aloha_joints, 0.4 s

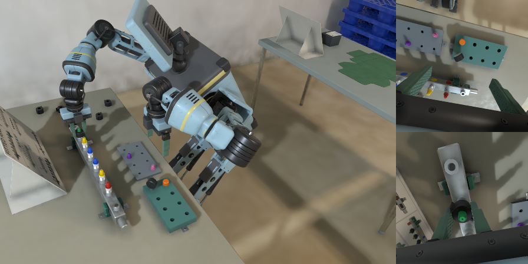R joints 156 12 -132 85 -50 64 141, 559 -88 100, 0 1 -100, -100 0 0, 33. L joints 159 63 -92 120 120 -107 62, 381 290 257, 0 1 -100, 0 100 1, 110. Torso joints 324. Base. Camera 783 1100 994, -46 -65 -60, -85 52 8
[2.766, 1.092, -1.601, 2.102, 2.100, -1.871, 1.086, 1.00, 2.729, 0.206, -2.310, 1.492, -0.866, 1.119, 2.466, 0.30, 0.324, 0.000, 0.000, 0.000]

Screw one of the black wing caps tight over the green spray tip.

[2.767, 1.091, -1.601, 2.102, 2.101, -1.871, 1.087, 1.00, 2.675, 0.242, -2.227, 1.486, -0.946, 1.179, 2.591, 0.52, 0.324, 0.000, 0.000, 0.000]
